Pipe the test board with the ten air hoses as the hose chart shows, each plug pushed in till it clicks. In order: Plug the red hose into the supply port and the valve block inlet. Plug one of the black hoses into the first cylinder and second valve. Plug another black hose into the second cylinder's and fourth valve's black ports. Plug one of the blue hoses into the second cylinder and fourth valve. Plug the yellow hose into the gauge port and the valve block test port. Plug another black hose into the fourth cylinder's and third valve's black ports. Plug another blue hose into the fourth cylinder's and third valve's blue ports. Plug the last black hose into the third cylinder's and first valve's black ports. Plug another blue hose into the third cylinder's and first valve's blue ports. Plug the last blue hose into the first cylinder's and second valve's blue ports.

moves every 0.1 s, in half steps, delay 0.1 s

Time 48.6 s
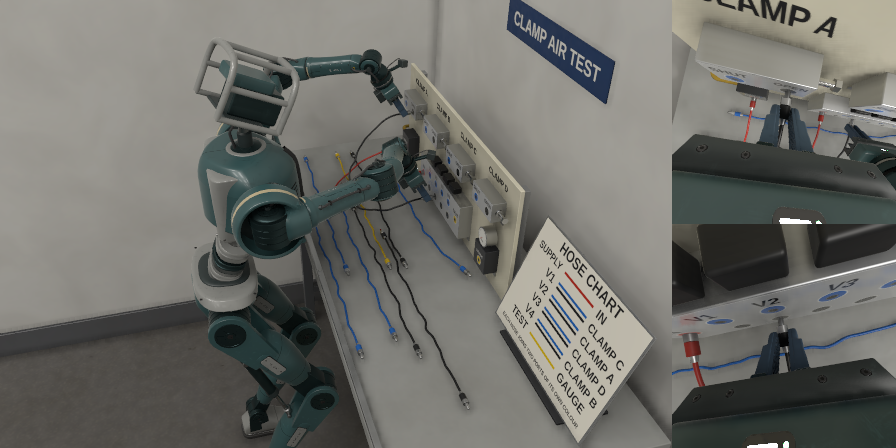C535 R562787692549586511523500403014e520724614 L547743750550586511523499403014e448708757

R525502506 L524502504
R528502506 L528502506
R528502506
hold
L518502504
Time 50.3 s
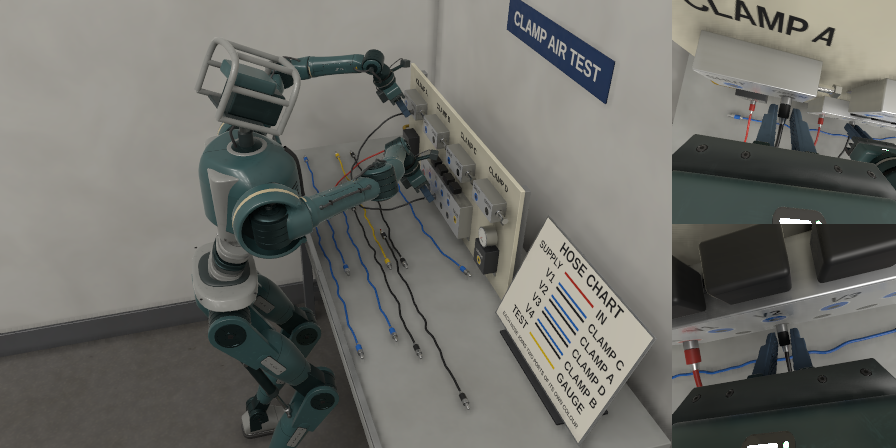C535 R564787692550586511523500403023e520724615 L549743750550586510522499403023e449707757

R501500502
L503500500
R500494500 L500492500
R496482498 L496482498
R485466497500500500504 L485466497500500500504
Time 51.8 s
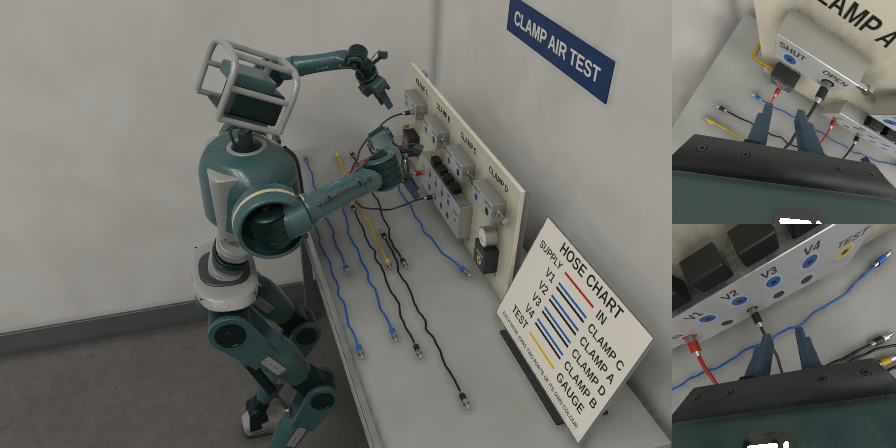C535 R552776680551586497493500400032e522713609 L533739757544586527555498416032e438709759

R489510463498532501500 L473536534501464502500
R489510463498532501500 L473536534500464500500e491504502
R489510463500532500500 L471536535500464500500
R487510464500530500500 L473534534500464500500
R487510464500530500500 L473536534500462500500
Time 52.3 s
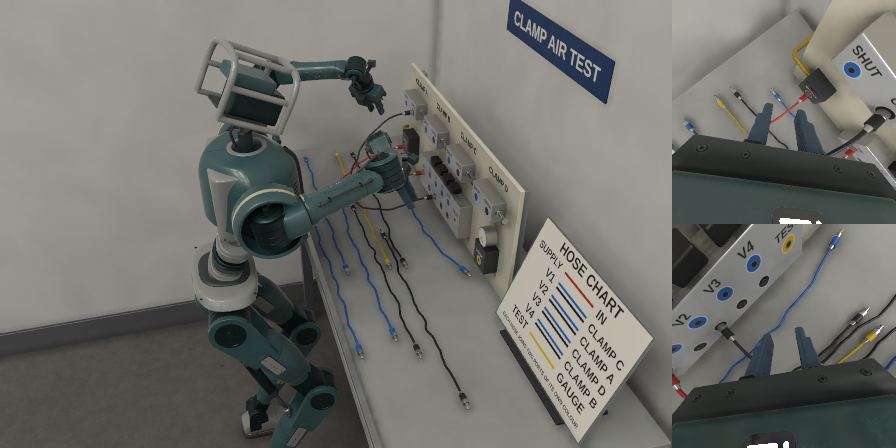C535 R549779670547586482464500407032e523713607 L525749767531586540580499440032e435712760

R487510464500532500500 L473534534500462500500
R487510464500532500500 L472534532500464500500
R487510464498532501500 L472536532501464502500
R487508464498530501500 L472536532501464502500
R489508466500530500500 L472536532500464500500
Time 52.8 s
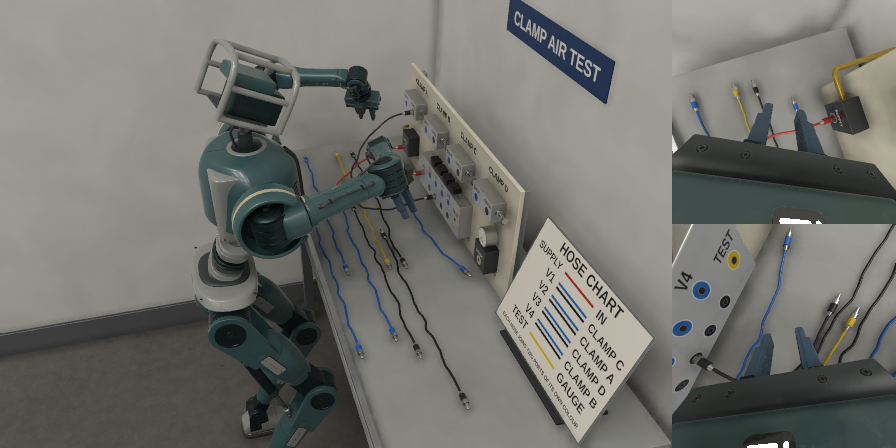C535 R546781660540586469438500422032e524715605 L517759776515586548596499472032e435715761

R487510464500532500500 L472534532500464500500
R487510464498532501500 L472536529500464500500
R486510465500530500500 L472536529500464500500
R486512465500530500500 L474542528500466500500
R486516465500532500500 L479554522500474500500
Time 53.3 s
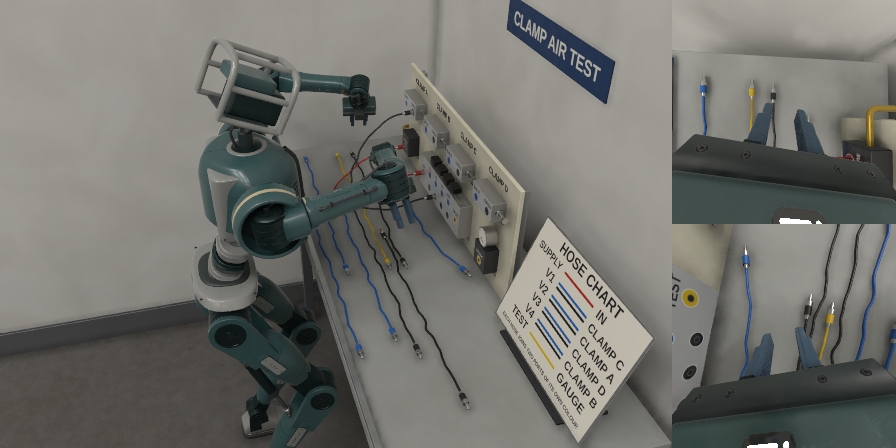C535 R542784650529587459418500443032e526717600 L509769785497587550600499507032e436717761

R486524465498532501500 L489570511500484500500e514506499
R486532465498532501500 L496588505
R487532470500528500500 L498584501500498500500
R490524477500520500500 L497566500
R495514486500512500500 L502538499
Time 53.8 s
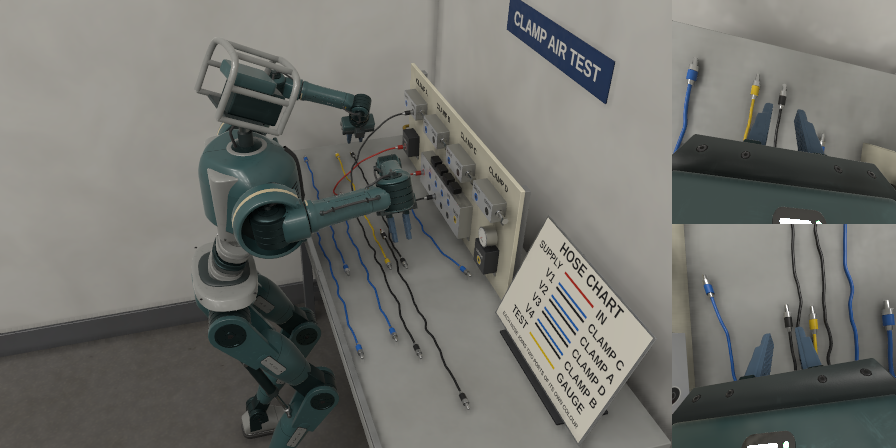C535 R538791641515587452405500470032e529721596 L506789788489587549598500521032e440720761

L502514499
L500502500
hold
hold
R500500500 L500500500
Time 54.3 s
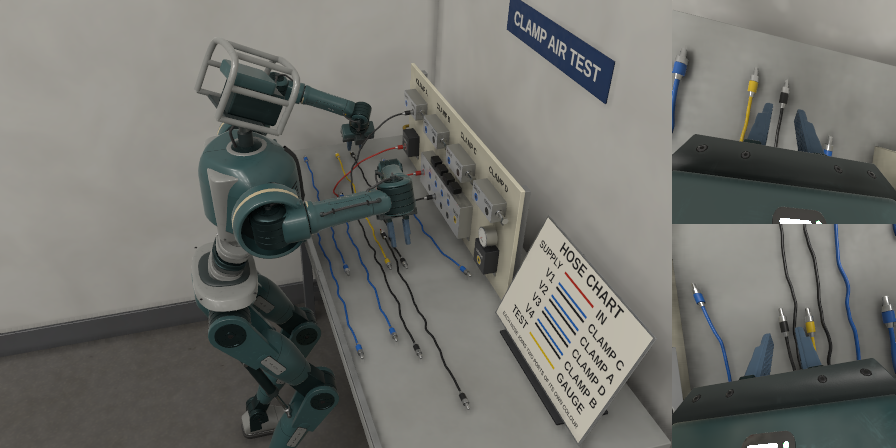C535 R538793639513587452403500475032e529722594 L506794788490587549598500521032e441721760

R500500500500500503492
R502506496499502508500 L499508506
R504512492497502515500 L497514512
R506516488494502522500 L496520518e498514501
R507518487494502528500 L496526521
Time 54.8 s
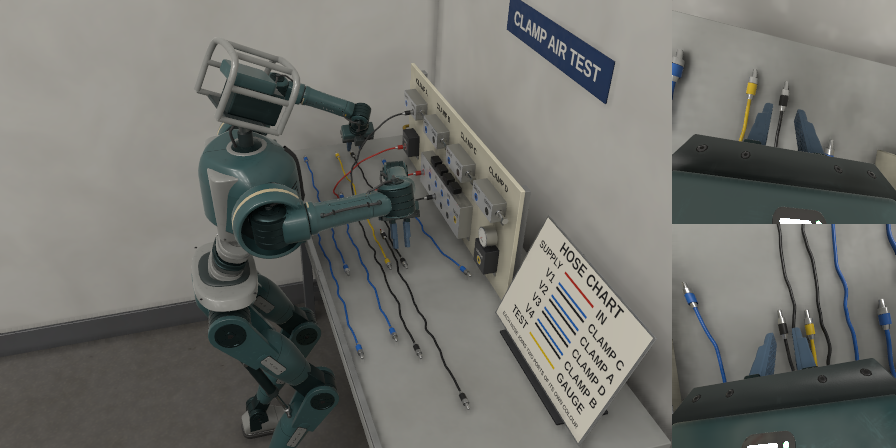C535 R538795638505586450403491476024e529724594 L506796790490587549598500521032e442722760

R507520487494502528500e497514512 L496528521
R506522488494502522500e495504516 L499526516
R504524492497500512500e496506511 L497526510
R501524494 L496526505
R500522497 L500522503
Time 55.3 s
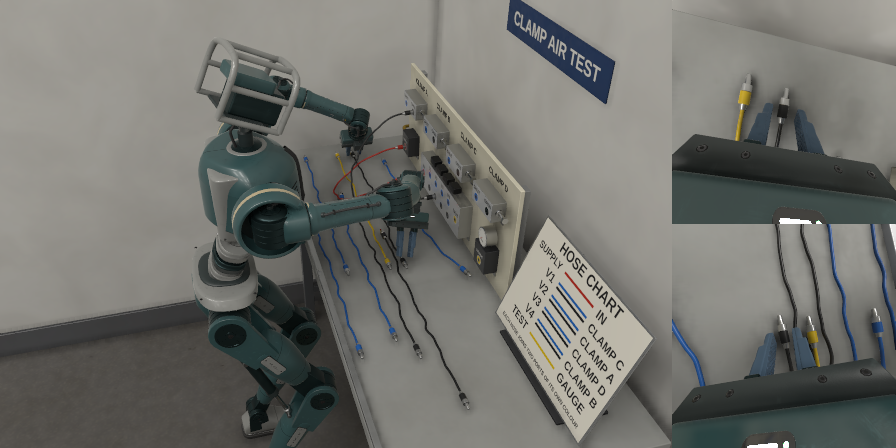C535 R540801635488583446407472478024e528728597 L505803794489587549598500521032e443725760

R502518499500500500500 L500518503
R502510499
R500504500
hold
hold
R511502501 L498504501
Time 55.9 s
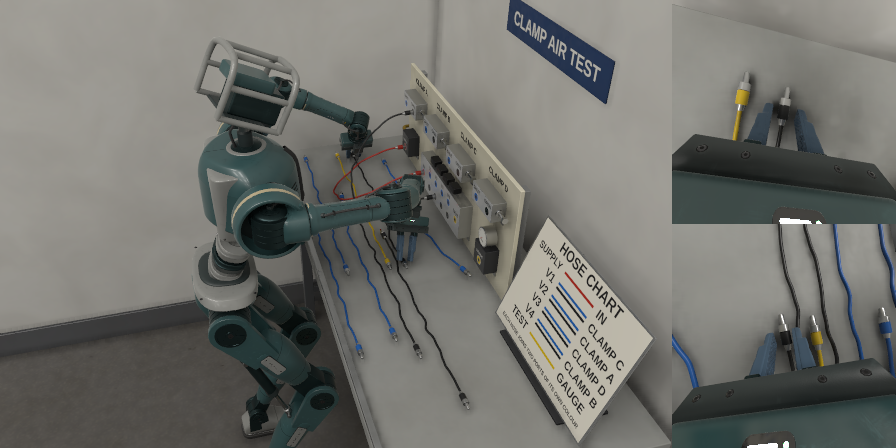C535 R540803635488583446407472478024e528730597 L505805794490586549598499521031e444725760

R520500502500500497500 L498500501
R515502503503500485500
R504504499508500471500
R499506498507500464500
R497506500507502467500
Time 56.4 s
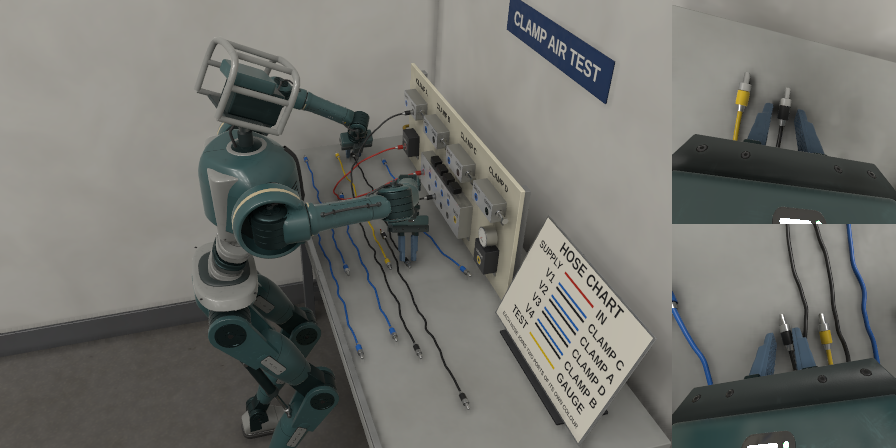C535 R543804635500586449404487477024e529728596 L505805794490587549598500521032e443725760

R498504501507500479500 L500500500
R500500500502500493500
hold
hold
R500500500500500500476 L500500500500500500468
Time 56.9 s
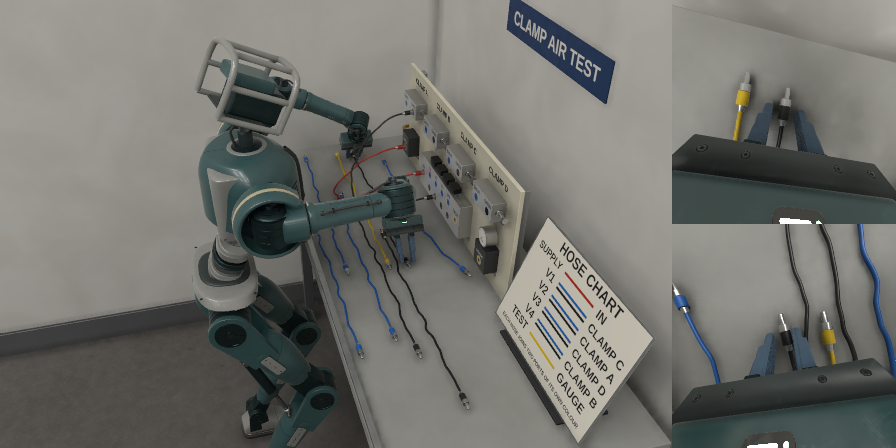C535 R542804635511587451403500477024e529725594 L505805794490587549598500521032e443725760

hold
hold
hold
hold
hold
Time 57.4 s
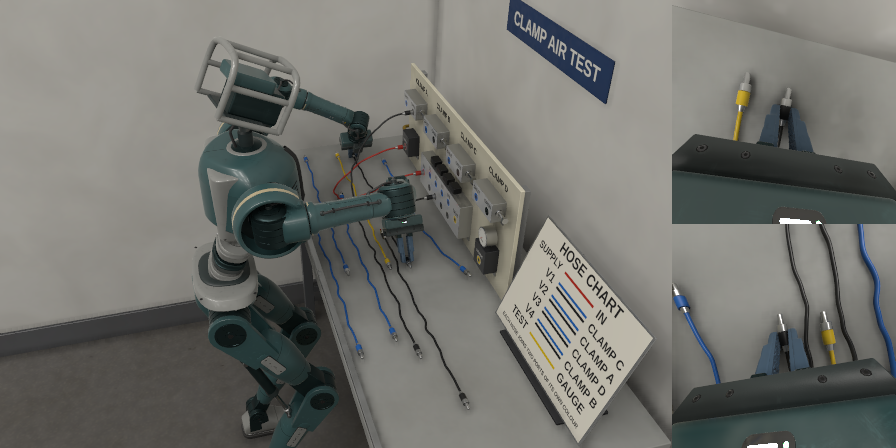C535 R542804635511587451403500477014e529725594 L505805794490587549598500521013e443725760

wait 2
R498486507 L502484493
R495470514 L503466485
R490452523 L500448474
R482442526 L492438471
R455450514 L467448470
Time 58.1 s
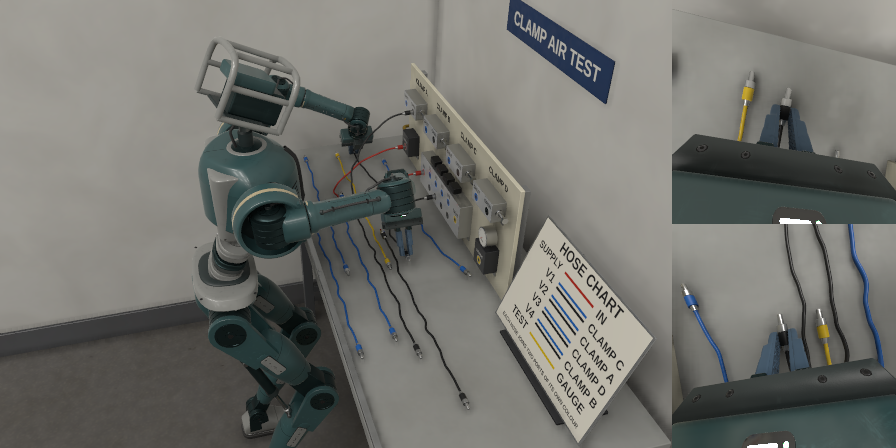C535 R541798638511587452403500477014e529722595 L505799791490587549598500521013e441724761

R429468497 L436468474
R409482484 L413482476
R400488479 L403488479
R399488477498500501500 L402490478
R410482479498498501500 L415486475498504501500
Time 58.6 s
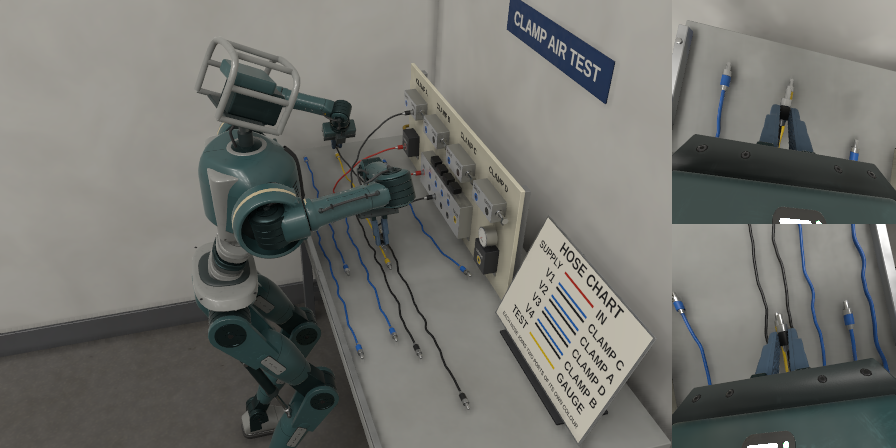C535 R521790637512587452403501477013e528716594 L487790784490587549598499521013e420726761

R446460489500490500500 L453468466498512501500
R486434501502480499500e486436498 L494446457501518502500e477514490
R515416509503474498500e479414493 L525432448501524502500
R528406513503472498500e473408485 L543424444500528500500
R534400514503470498500e471414479 L549420442498530501500
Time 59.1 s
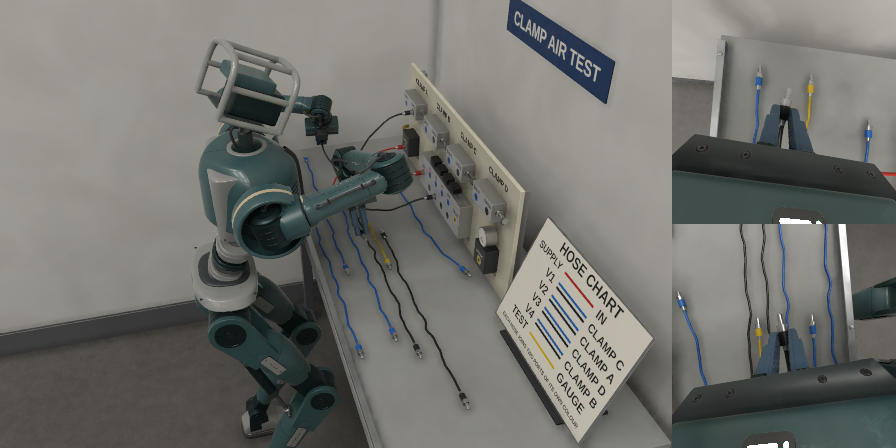C535 R510776635520587455407503464014e526704594 L478778773497586550600499507013e406730758

R535400516503468498500e472428474 L549420442498530501500
R535402516503470498500e466428473 L549420442500530500500
R535402516503470498500e468438472 L549422442500532500500
R536412517503468498500e479458473 L549428442500532500500
R536428517503468498500e479466476 L550440438499532498500
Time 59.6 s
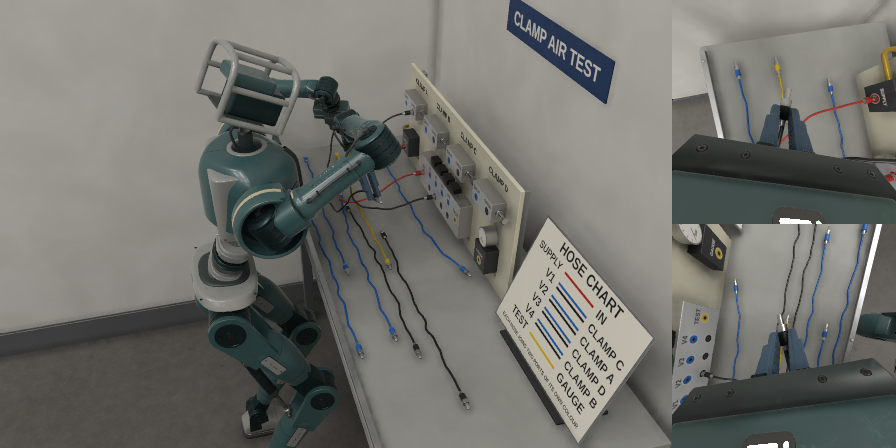C535 R519748639533588466421506439013e517683587 L492756757511586549598500478013e419723761

R538456519505466496500e480470478 L555464434499534498500
R539482520505464496500e494488479 L556484431500536500500
R539496520505462496500 L559494429500536500500
R539502520505462496500 L559498426499538498500
R539502520505462496500 L557500427497538500500
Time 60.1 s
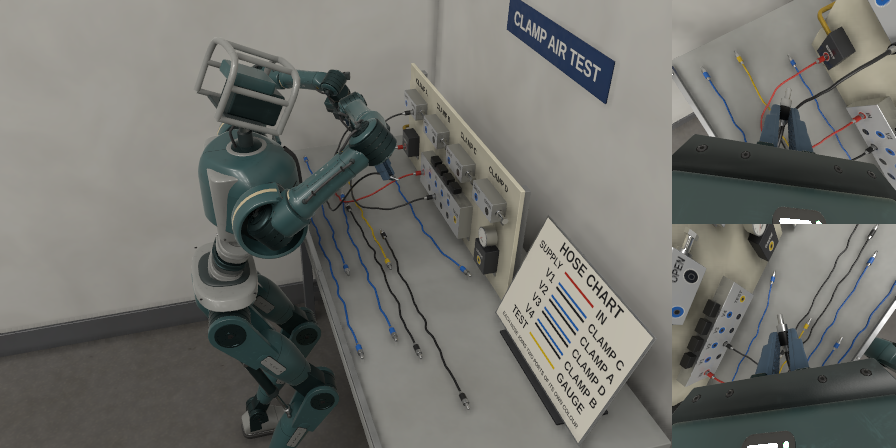C535 R530738645545588482446510416013e515678581 L507747739527586543585500448013e434713760

R537500522505462496500 L556498429499538498500
R537500522506462498500e519526472 L557498427500536500500
R537500522506462498500e519528472 L556496426500536500500
R536502520505464496500 L556496426499538498500
R534508521506464495500 L556494426499538498500
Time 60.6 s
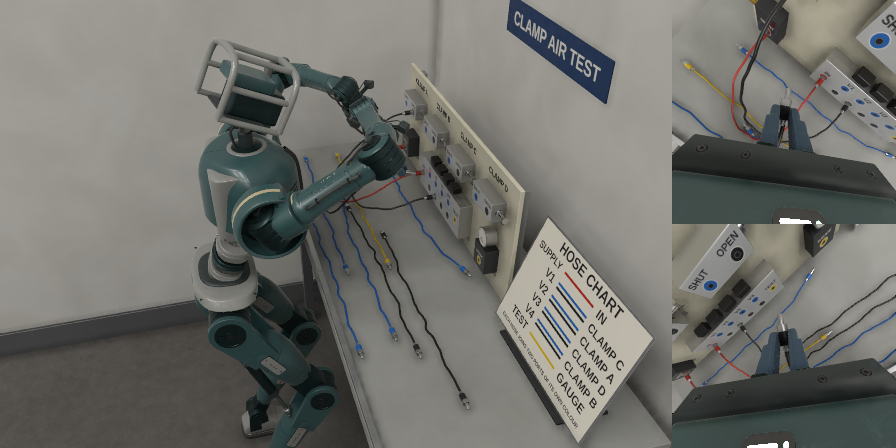C535 R540738651550587503480515403013e520684574 L523746719540586531562500421013e450707756

R534530521505464496500 L555486427499536498500e550478473
R533556520506464498500 L553476428500536500500
R530576519506466498500 L548468435500534500500
R529588521505470496500 L540470444500528500500
R526594523503482498500 L526480462499518498500
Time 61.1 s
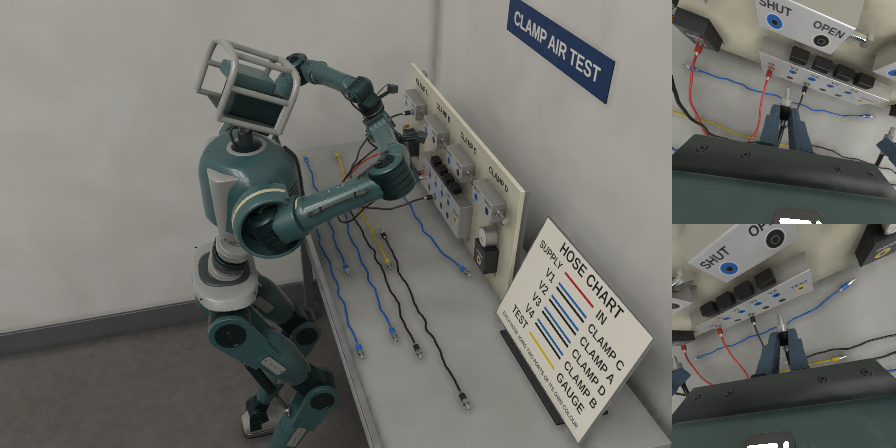C535 R550749656548584524514520403013e525695568 L538741699548586515531499405013e464702749

R524594524502492499500 L513490485499508498500
R522590526 L512500499
R521586524 L520508502500502500500
R522578521 L536514507
R519568518501500502500 L546518510
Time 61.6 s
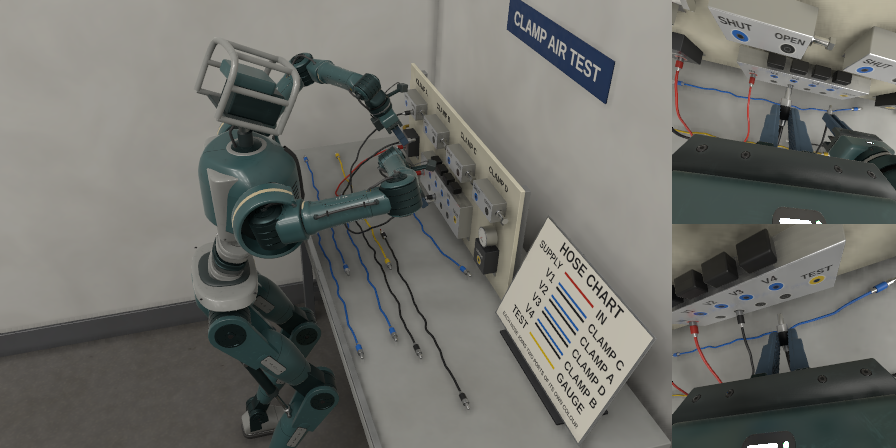C535 R557774663547583529523520405013e530710574 L543739694550586510522499403013e468701746

R515550513 L537518509
R510532510 L525512506
R504516505 L514504505
R501506502 L506500501
L502500499
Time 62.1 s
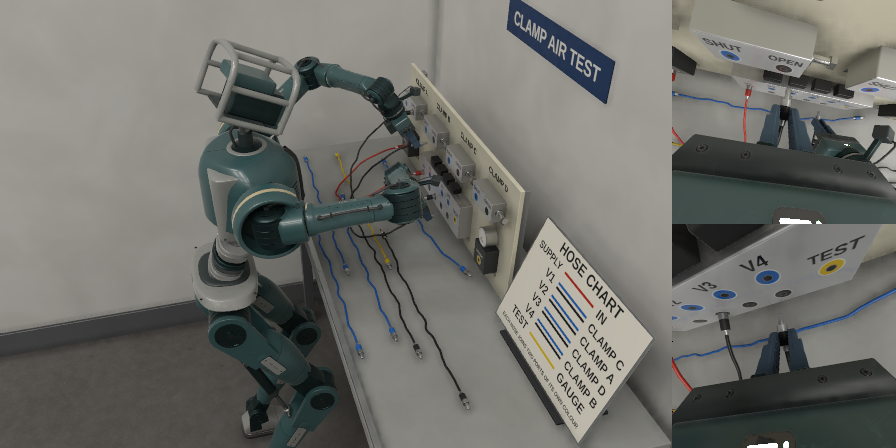C535 R560786667546584529523521405013e531717579 L552743697550586510522499403013e472703744

hold
hold
hold
R517496492 L510496513
R531494488500502497500 L518494524498498501500
R531498494 L519498518
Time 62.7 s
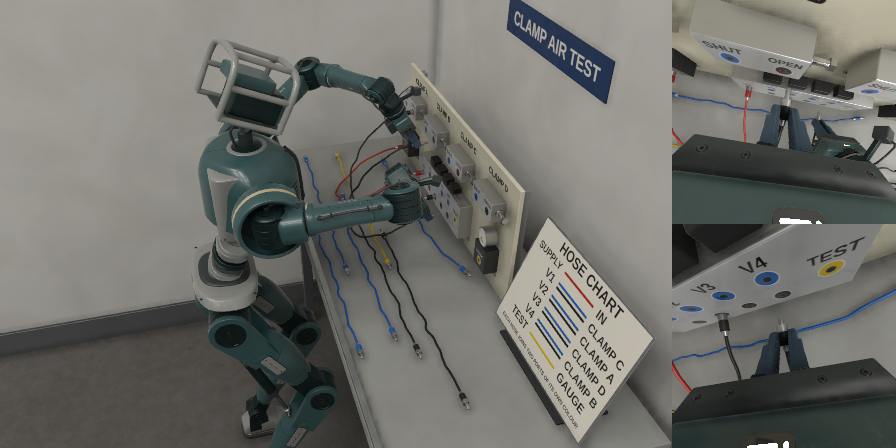C535 R562786666546584529523521405013e531717578 L553742698550586510522499402013e472703744

R518504501 L517504509
R514506502 L515504506
R512506503 L514504505
R514502505 L512502503
R512500503 L513500500
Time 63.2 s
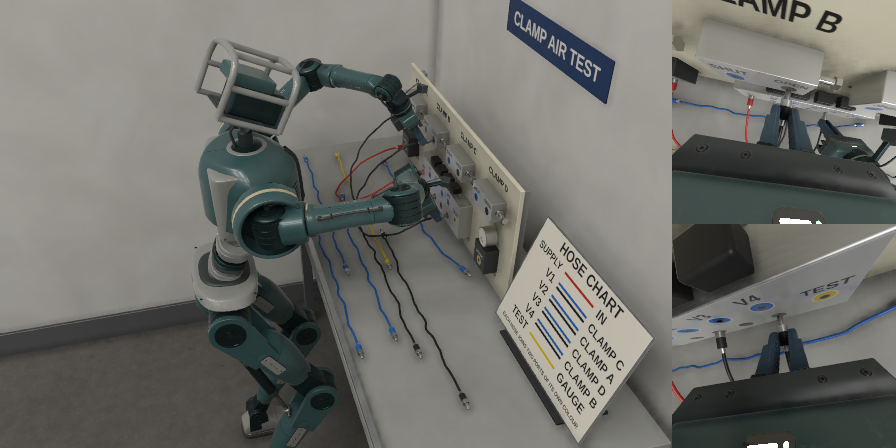C535 R568787665548583529522521405013e532719579 L558743701550586510523498403013e474704743

R512500503 L511500501
hold
hold
hold
L504502499
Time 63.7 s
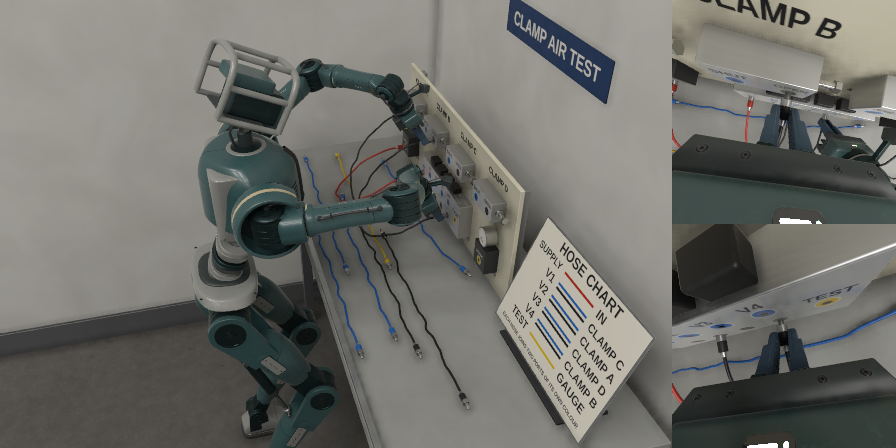C535 R569787666547583529522521405013e532719579 L559743701549586510523498403013e474704742

R506500501 L506502498
R512500503 L513502500
R521500504 L520502502
R528502506 L526502505e508496491
R531502507 L529502505
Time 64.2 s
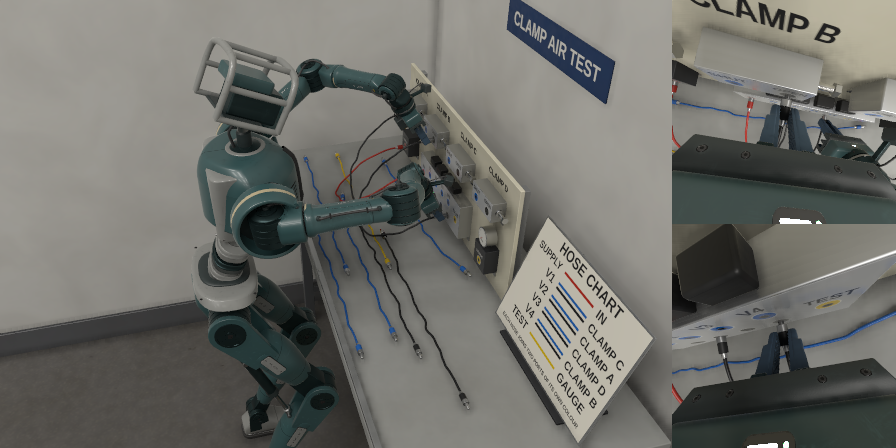C535 R570787666546584529522520405013e531719580 L560743701548587510524499403013e475704742

L528502503
hold
hold
R507502502e499490498 L507502499
R497502500 L496502498
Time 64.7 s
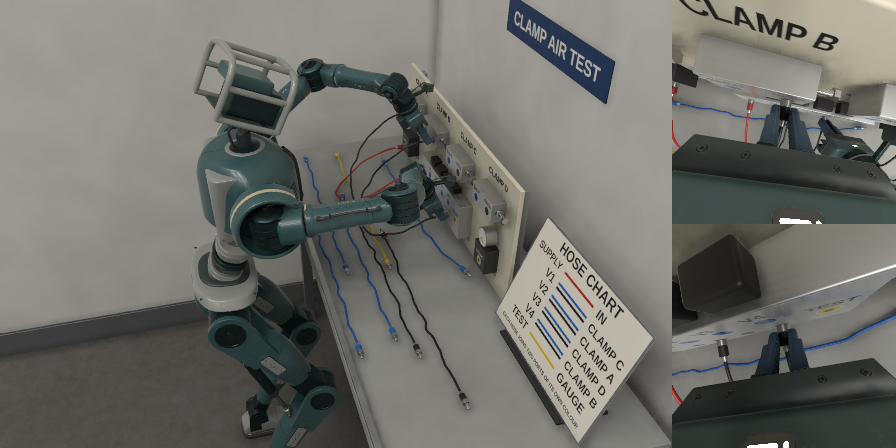C535 R571787666546584529522520405013e531720580 L561742702548587511524499403013e476704741

R494502499 L495502496
L495502496
hold
hold
R496500498500500503515 L495502496501500502515
L496502498
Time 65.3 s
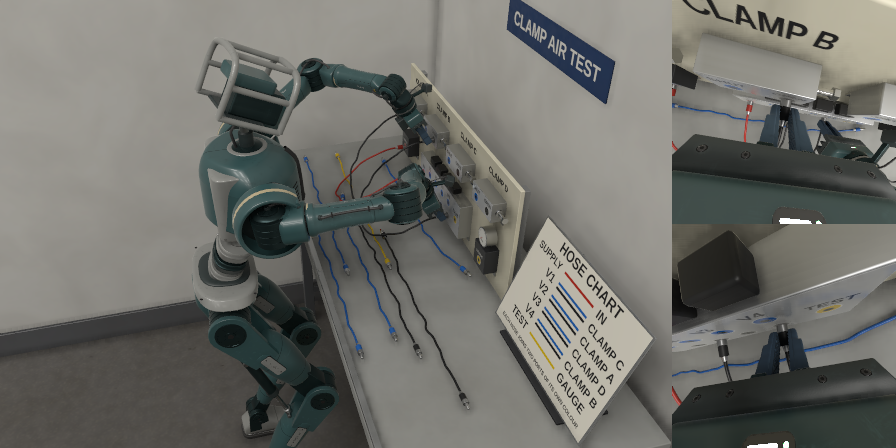C535 R571787666548583529522521405013e532718580 L561743702550586510523498403013e475704742

R497500500500500500500 L499500498
hold
hold
R502500499 L501500502
R500494497 L500492500
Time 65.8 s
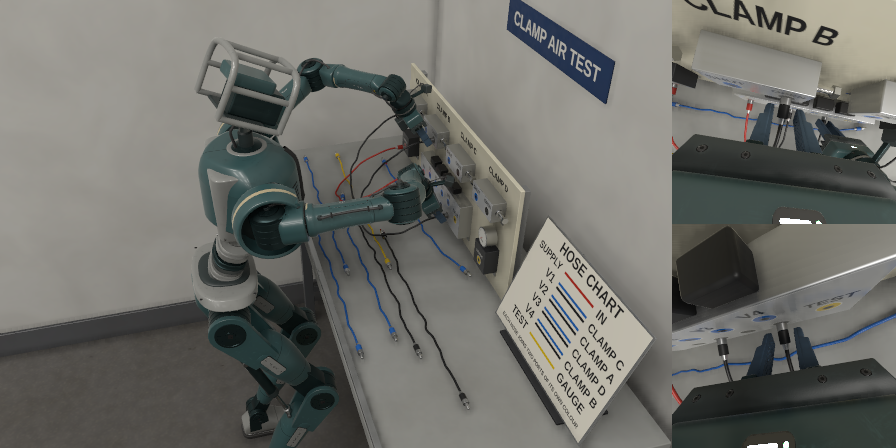C535 R570787666547583529522521405028e531718580 L560743701550586511523499403028e475704742

R496482495 L496482498
R484466489 L484466495
R471450482 L467450493
R457436478 L461446492
R452426474 L462456494
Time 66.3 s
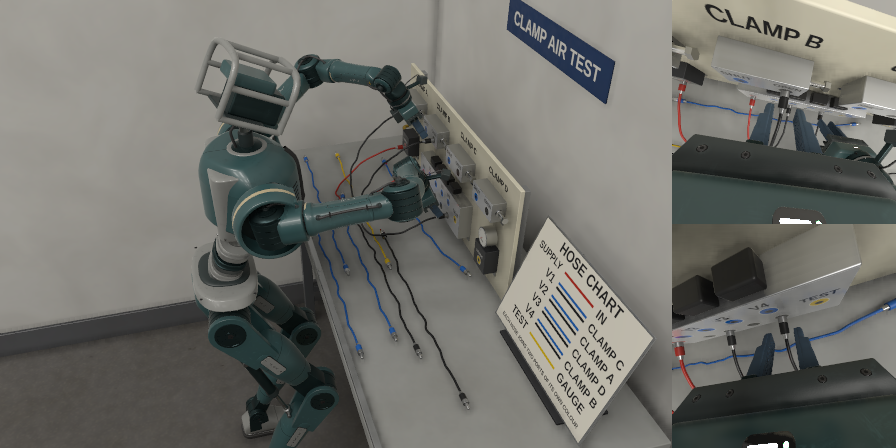C535 R566778663548583529522521405028e531714576 L556734700550586511523499403028e473701742

R452422471498500501488 L474472495498500501504
R457418470 L489486499
R473434465497500500500 L494500502500494500500
R493468455494500499500 L490506510500484500500
R509502447493500501500 L486506518501474502500
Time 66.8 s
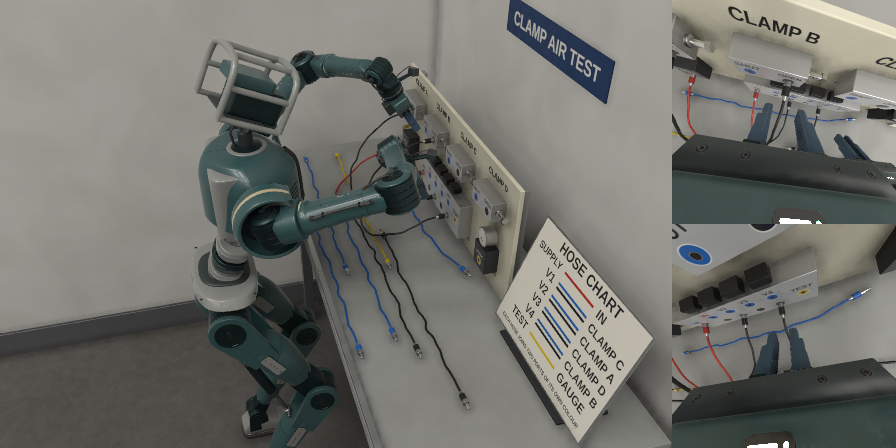C535 R555759654548583528522520405016e528701566 L550729700549586512527498404032e470698743

R521526443490500500500 L482508522501468502500
R526532449490500500500 L480508523500464500500
R520524464493500501500 L478508524500464500500e493488498
R513516475e496500485 L477508526500464500500
R510512480497500500500e497498490 L476508524500464500500
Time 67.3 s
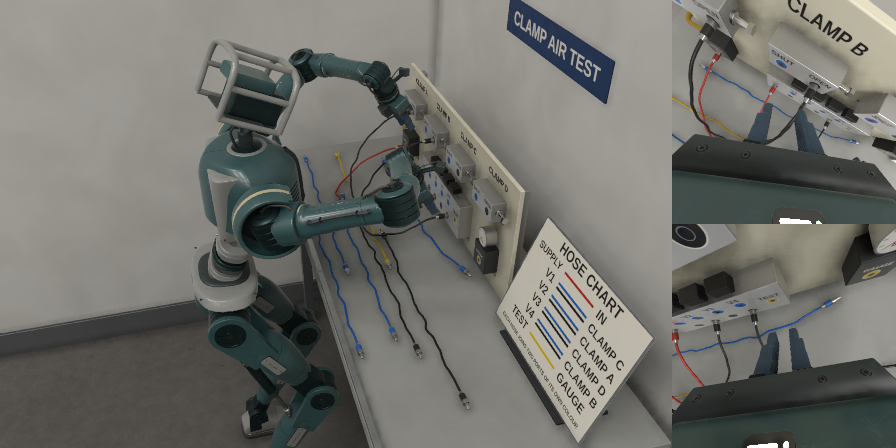C535 R560764642548585522522513403016e527703556 L545732706543586527555498417032e469696743

R509512483497500500500 L476508524500462500500
R509512483497500500500 L478510524501462502500
R509512483497500500500 L477510523501464502500
R509512483496500501500 L476508524500464500500
R508512484 L476508524500464500500
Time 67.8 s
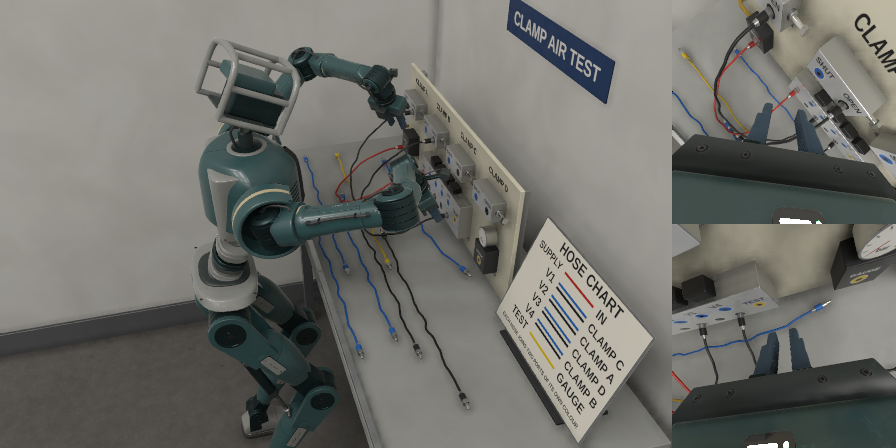C535 R563768637548585520523510403016e526704553 L538734712530587540581499441032e469695742

R508512484497500500500 L477508523500464500500e496486495
R511512481497500500500 L476508521501464502500e491472489
R511512479496500498500 L474508522501464502500e490472490
R512516476494500499500 L474508522500464500500e491476492
R513518475 L476508521500464500500e491476492
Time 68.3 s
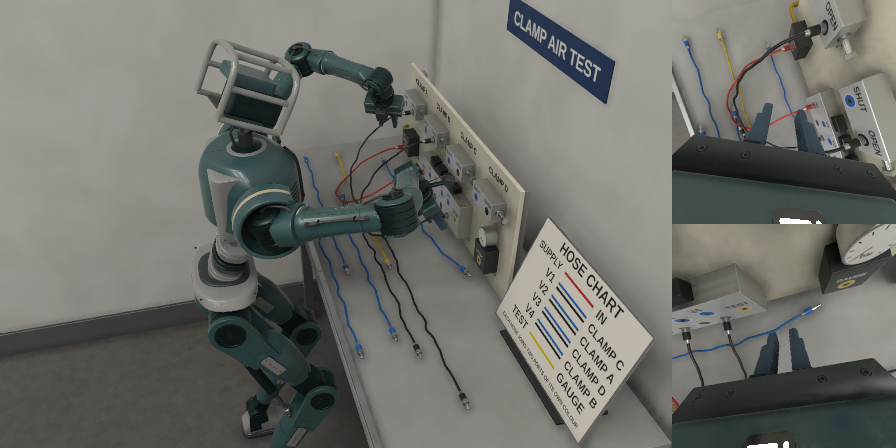C535 R566771631548586517523507403016e526705551 L532736719514587548596500472032e467691741

R515518473497502500500 L475508520500464500500e494482492
R515518471494500499500 L475508520500464500500
R515518471494500499500 L476508521500464500500
R516518472494500499500 L476508521501464502500
R514516476 L479508516501468502500
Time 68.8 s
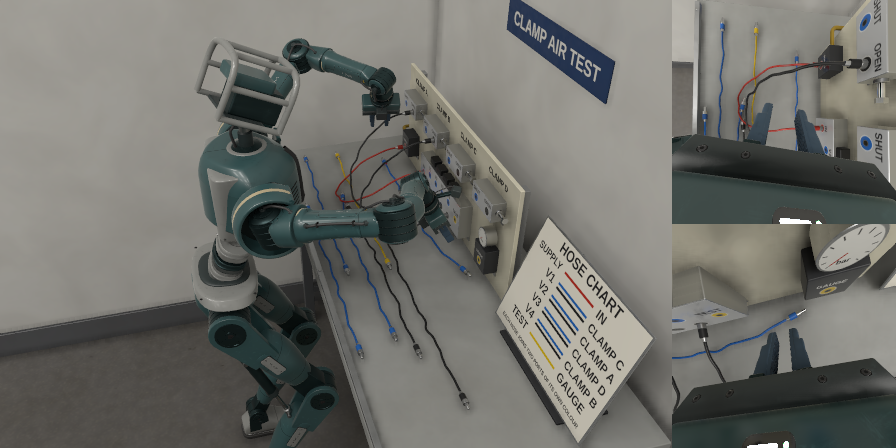C535 R570776624549586513522502403016e525708547 L525739724497587550600500507032e465688740

R509512483497500500500 L484506512500476500500
R504508489 L491504507500486500500
hold
hold
hold
hold
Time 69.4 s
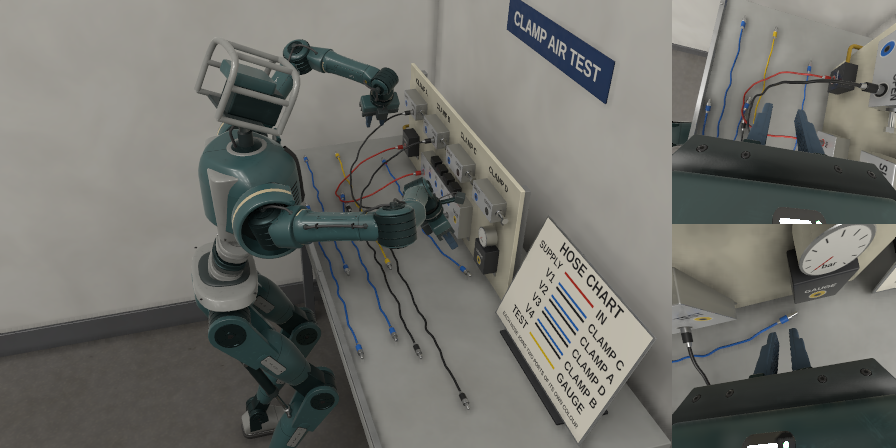C535 R572778620549587512522500403016e525709545 L522740727489587549597500522032e466689741

hold
hold
R500498503
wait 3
R510520503501500492500
R521538507502500483500
